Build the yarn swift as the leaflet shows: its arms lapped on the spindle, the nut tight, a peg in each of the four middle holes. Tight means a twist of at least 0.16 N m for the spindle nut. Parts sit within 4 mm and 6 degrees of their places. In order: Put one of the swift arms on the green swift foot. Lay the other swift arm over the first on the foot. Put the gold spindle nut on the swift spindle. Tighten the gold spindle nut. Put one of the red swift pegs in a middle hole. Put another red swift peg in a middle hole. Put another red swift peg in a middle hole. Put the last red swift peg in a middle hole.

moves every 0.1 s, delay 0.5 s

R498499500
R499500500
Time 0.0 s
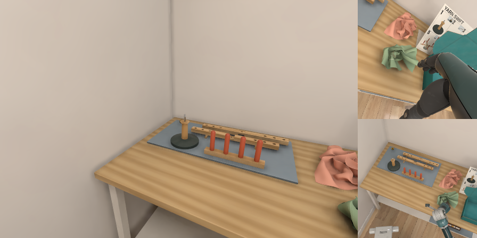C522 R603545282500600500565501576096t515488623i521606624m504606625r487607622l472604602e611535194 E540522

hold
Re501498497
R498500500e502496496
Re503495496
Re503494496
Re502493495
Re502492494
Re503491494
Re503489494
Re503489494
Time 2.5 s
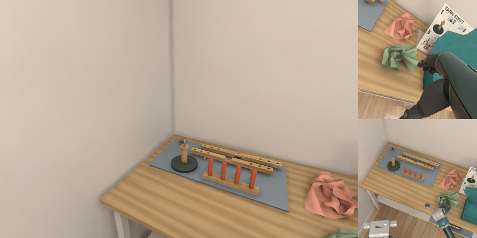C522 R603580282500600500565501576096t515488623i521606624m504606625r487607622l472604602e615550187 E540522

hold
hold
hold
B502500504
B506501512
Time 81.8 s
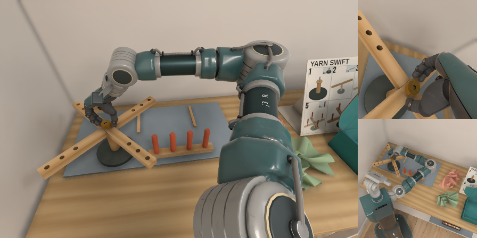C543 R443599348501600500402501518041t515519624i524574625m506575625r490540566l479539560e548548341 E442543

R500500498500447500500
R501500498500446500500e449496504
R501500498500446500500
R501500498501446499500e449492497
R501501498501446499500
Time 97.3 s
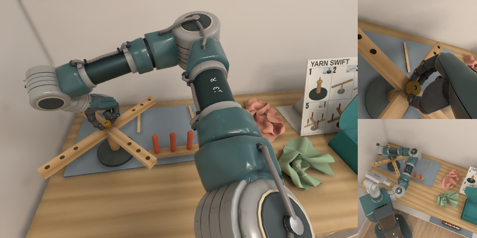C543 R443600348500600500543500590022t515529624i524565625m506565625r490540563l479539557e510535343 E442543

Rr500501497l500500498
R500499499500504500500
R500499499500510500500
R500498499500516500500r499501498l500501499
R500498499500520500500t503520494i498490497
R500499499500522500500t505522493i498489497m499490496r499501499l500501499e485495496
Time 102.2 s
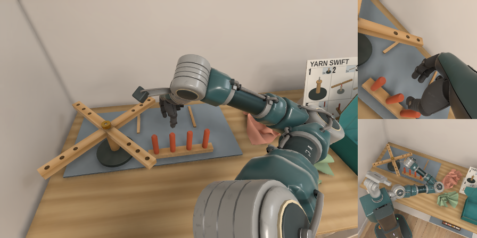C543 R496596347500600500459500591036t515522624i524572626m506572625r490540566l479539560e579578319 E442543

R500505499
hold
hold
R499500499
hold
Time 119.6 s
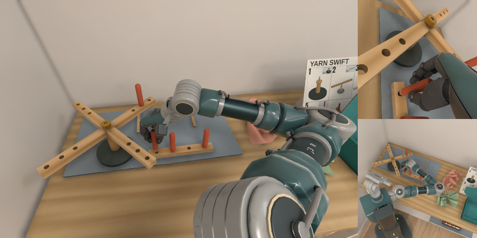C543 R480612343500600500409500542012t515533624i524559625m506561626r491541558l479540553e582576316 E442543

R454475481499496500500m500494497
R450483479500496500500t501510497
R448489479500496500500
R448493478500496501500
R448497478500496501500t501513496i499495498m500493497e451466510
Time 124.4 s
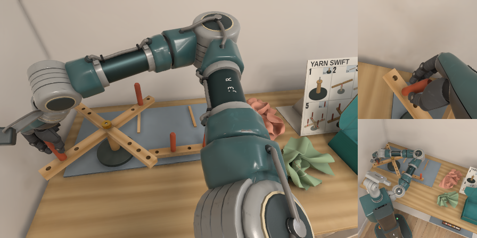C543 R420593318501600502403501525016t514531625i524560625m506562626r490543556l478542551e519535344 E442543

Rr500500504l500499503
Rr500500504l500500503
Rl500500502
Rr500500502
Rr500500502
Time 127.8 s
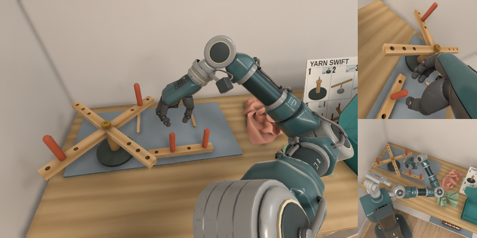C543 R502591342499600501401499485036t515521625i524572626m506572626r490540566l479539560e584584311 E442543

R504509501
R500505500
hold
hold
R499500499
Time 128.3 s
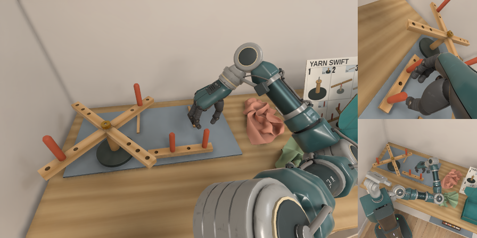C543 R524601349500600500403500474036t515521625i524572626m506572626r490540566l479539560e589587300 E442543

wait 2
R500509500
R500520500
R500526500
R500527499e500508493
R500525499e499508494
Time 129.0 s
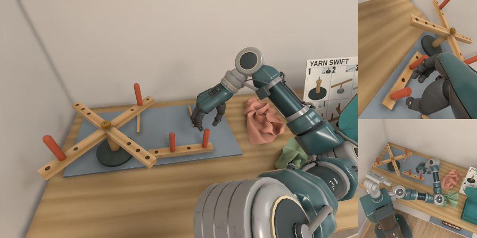C543 R524603349500600500403500474036t515521625i524572626m506572626r490540566l479539560e590587299 E442543

R499521500e499507495
R499515500
R499509499
R500504499
hold
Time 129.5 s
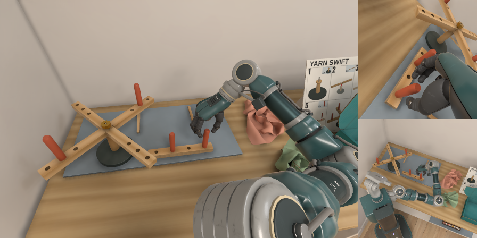C543 R525613349500600500403500474036t515521625i524572626m506572626r490540566l479539560e590589296 E442543

hold
hold
Rt500507500i500494500m500494500
hold
Rt500507500i499494500m500494500
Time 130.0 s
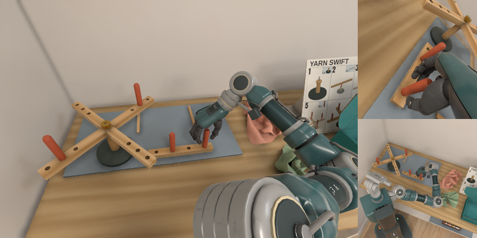C543 R525621349500600500403500474036t515521625i524572626m506572626r490540566l479539560e590591294 E442543

Rt500506500i499494500m500494500
Rt500506500i500494500m500494500
Rt500506500i500494500m500494500
Ri500494500m500494500
Rt500505498i500498499m500498499
Rt501511496i499496498m500497497r500500498l500500499
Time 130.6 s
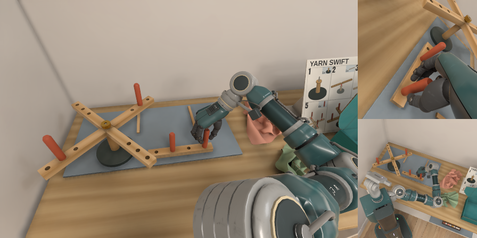C543 R525621349500600500403500474022t515529625i524565626m506566626r490540566l479539560e590591294 E442543

Rt502517494i499494497m500495496r500500497l501500497
Rt502517495i498492498m500493497
Rt501515495i498492497r500500497l501501497
Rr500500497l501500497
Rr500500497l500500498
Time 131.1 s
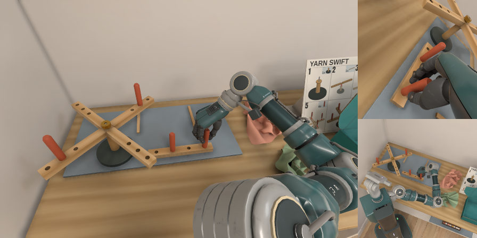C543 R525621349500600500403500474013t515532625i524560626m506561626r490540566l479539559e590591294 E442543

Rr500500497l500500498
R499493499
R499481499r500501497l500501498
R492471496e498494510
R479466490e496493515
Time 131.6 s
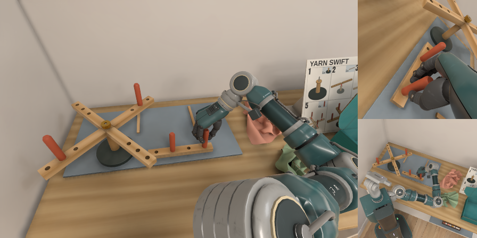C543 R525621349500600500403500474012t515534624i524561625m506561625r490540561l479539555e590591294 E442543

R468466485r499501499l500501499e494491519
R461468481e492489522
R459471480e490488524
R458473480r500501499l500501499e489486526
R458475480e487484528
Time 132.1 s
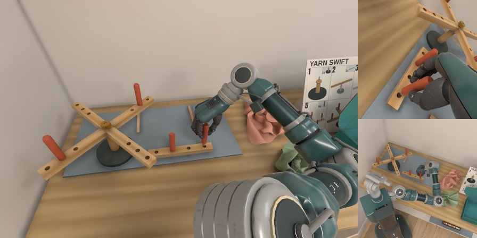C543 R523612348500600500403500474012t515534624i524561625m506561625r491541558l479540552e590590296 E442543

R457476480e484481530
R456476479e481477531
R456477478e480475530
R458480479e478474528
R461484481e478474525
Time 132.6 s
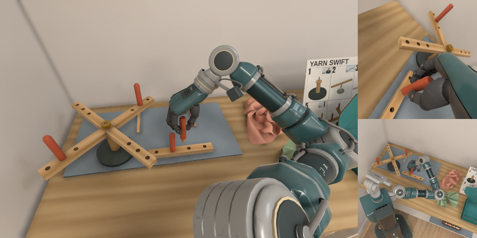C543 R502596339500600500403500474012t515534624i524561625m506561625r490542557l478542551e586584308 E442543

R468490484e481479519
R478498488
R488503493500499501500
R496506497
R500504499500500500500
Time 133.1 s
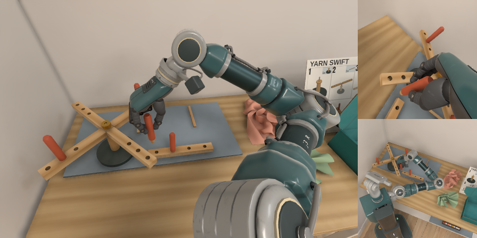C543 R478584328501600501403501474012t515534624i524561625m506561625r490542556l478542551e573568327 E442543

hold
hold
hold
R501505498500500502500
R501510498499500502500
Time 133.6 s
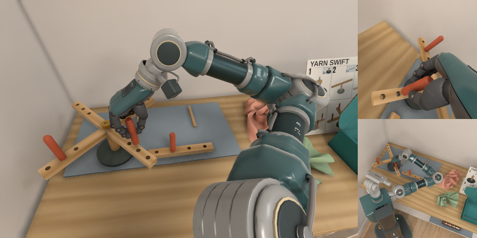C543 R471585325500600500404500473012t515534624i524561625m506561625r490542556l478542551e570564330 E442543

R501511499499500502500
R500508499
R500506499
R500505499
R501503499
R501501498t502514496r500501499
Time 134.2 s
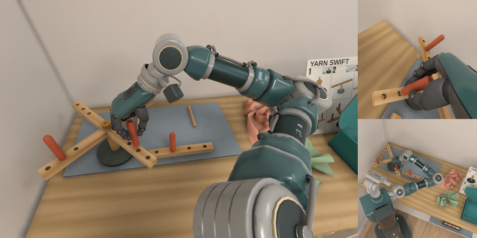C543 R472587325499600500404499474012t515534624i524561625m506561625r490542556l478542551e571565329 E442543

R500500498
hold
R500500499
R500503499
R500506499501500499500
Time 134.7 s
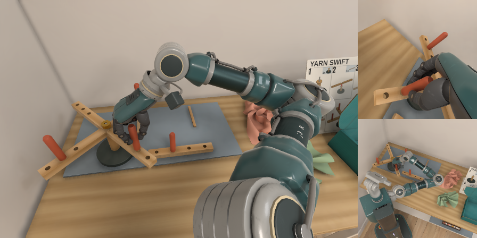C543 R472591325498600499404497474012t515534624i524561625m506561625r490542556l478542551e573566328 E442543

R500506498
R500504498
hold
hold
hold
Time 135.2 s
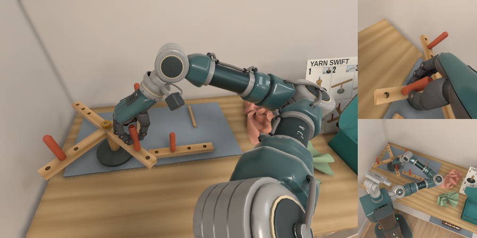C543 R472592325498600499404498474012t515534625i524561625m506560625r490543556l478542551e573566328 E442543

R500500499t501507498i499496499m500496499
Rt500499500i500499500m500499500
Ri500501500m500501500
Rt500499500i500502500m500502500
Rt500499500i500503500m500503500
Rt500498500i500503500m500503500
Rt500492500i500508500m500508500r500499504l500499503
Rt500491500i500508500m500508500
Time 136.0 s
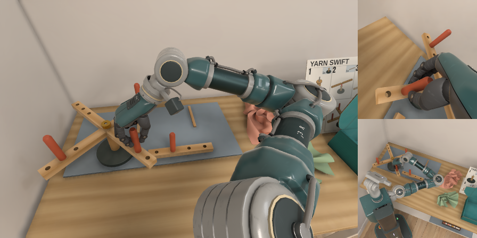C543 R472593325498600500404499474014t515533625i524561626m506561626r490543556l478542551e573566328 E442543

Rr500498507l501498506
Rr500499504l500499503
Rl500500503
Rr500500502l500500502
Rr500499503
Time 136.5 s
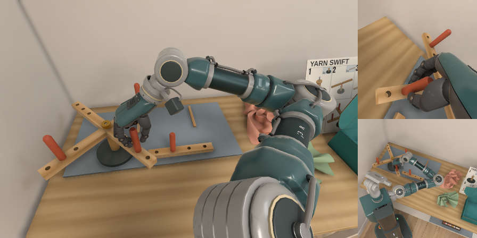C543 R472593325498600500404499474022t515529625i524566626m506566626r490542556l478542551e573566328 E442543

Rr500500502
Rr500500502l501500501
hold
Rl500499501
Rl500499501
R500493499
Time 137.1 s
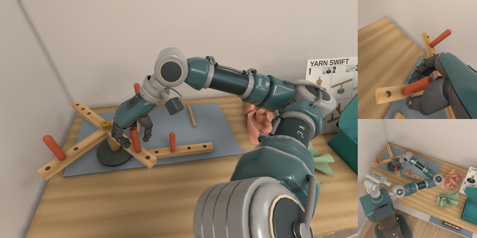C543 R472593325498600500404499474035t515522625i524572626m506572626r490540564l478540558e573566328 E442543

R500481498
R501467499
R501456499
R510461507500502500500
R524479520500505499500e508513493
R535499530500508499500e516525484
R538512532500508499500
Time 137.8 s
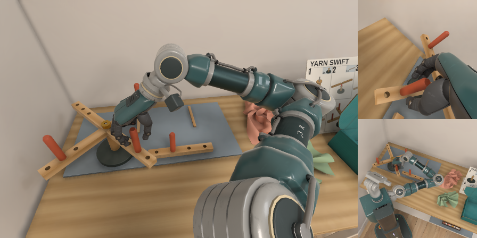C543 R472590325498600500404499473035t515522625i524572626m506572626r490540566l479539560e572565328 E442543

R534523529500507499500
R528533524500506499500
R521540517500505499500e516521476
R513543511501503499500e513518479
R506537506e509513484
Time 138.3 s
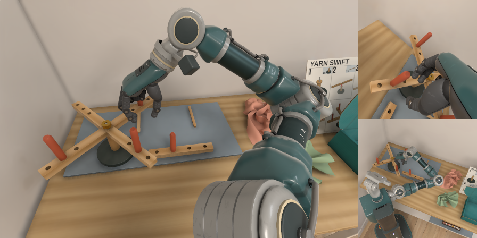C543 R481576333499600500402499480035t515522625i524572626m506572626r490540566l479539560e573568327 E442543

R502528502
R500517500501501500500
R500510499
R500505499
hold
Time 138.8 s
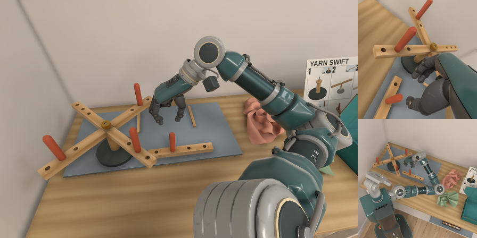C543 R494594344500600500401500490035t515522625i524572626m506572626r490540566l479539560e582579315 E442543

hold
hold
R500509498
R501519498
R501525499e503507492
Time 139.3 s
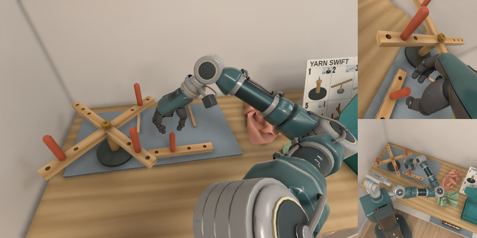C543 R495604345500600501400500491035t515522625i524572626m506572626r490540566l479539560e584581311 E442543

R501527499500500500500e503507492
R500525499e502505494
R500521499e502504495
R500514499
R500509499
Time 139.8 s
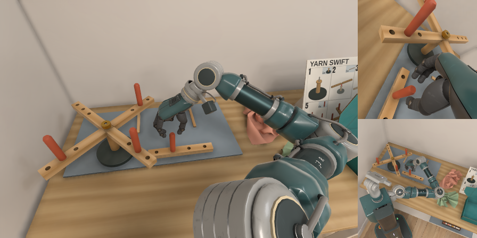C543 R495610345500600500400500491035t515522625i524572626m506572626r490540566l479539560e585583309 E442543

hold
hold
hold
R499500499t500506500i500494500m500494500
hold
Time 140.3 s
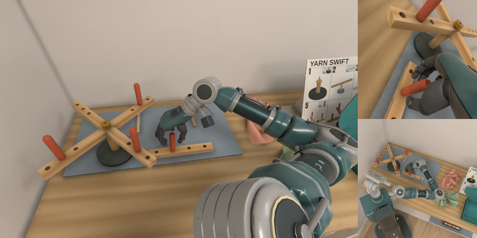C543 R495620345500600500400500491035t515522625i524572626m506572626r490540566l479539560e586584307 E442543

Rt500506500i500494500m500494500
Rt500506500i500494500m500494500
Rt500505500i500494500m500494500
Rt500505500i500494500m500494500
Rt500506500i500494500m500494500
Rt500501499i500494499m500499499
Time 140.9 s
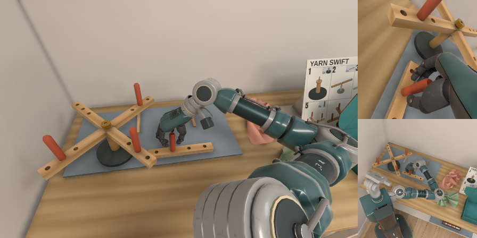C543 R495620345500600500400500491025t515527625i524567626m506566626r490540566l479539560e586584307 E442543

Rt500505498i500498499m500497498
Rt501512496i499497498m500495497r500500498l500500499
Rt502517495i498495498m500493497r500500497l501500497
Rt501513497i499495499m500494498
Rr500500497l501501497
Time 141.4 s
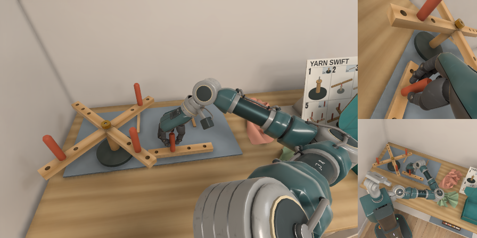C543 R495620345500600500400500491014t515531626i524559626m506560627r490540566l479539560e586584307 E442543

Ri499494498m499493497r500500497l501500497
Rl500500498
Rt501513496r500500497l500500498
Rl500500498
R500493499r500501497l500501498
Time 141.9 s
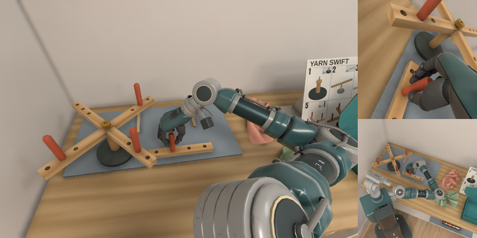C543 R495620345500600500400500491012t515532625i524559626m507560626r490540563l479539557e586584307 E442543

R500482499l500501498
R497468500e495496509
R492458501r499501499l500501499e491492516
R484454504e486486525
R475456507e481478532
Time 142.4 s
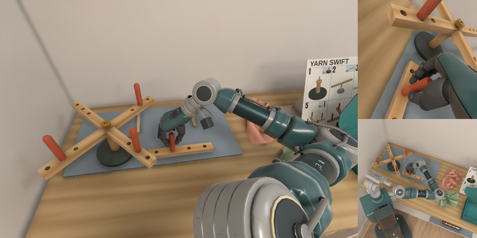C543 R495620345500600500400500491012t515532625i524559626m506560626r491540559l479540553e586584307 E442543

R466462509r500501499l500501499e476473535
R459469511e472469535
R456476513
R454480514
R453484513t501515495i498493497m500492497r500501500
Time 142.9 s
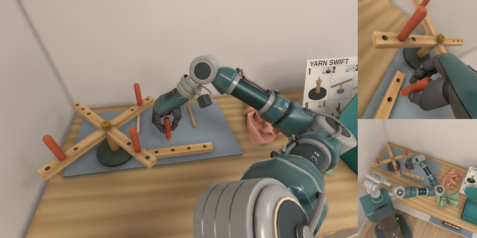C543 R491601346500600501400500491012t515533625i524559626m506560626r490542557l478541552e583580314 E442543

R451487513t501516495i498492497
R451490514
R451492515
R451493515
R451493514e454475510
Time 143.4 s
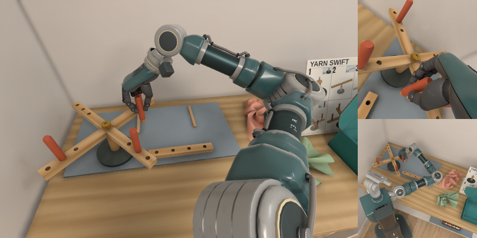C543 R469587353501600500400501491012t515533625i524559626m506560626r490542556l478542551e568563332 E442543

R451495514e452477507
R451495515e451482504
R454498514e450490503
R457500513500500501500e454495500
R466503510e461499499
